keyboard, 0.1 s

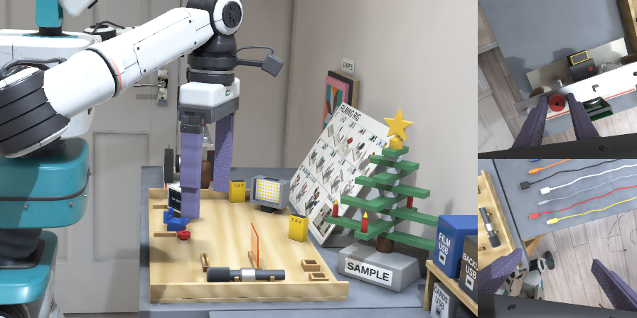R -32 283 932, 0 100 0, -28 0 -96, 128. L -93 365 1951, 1 100 0, -8 0 -100, 37. Base. Camera 535, 1 24 97, 100 -5 0

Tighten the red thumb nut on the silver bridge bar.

L> w1 x20
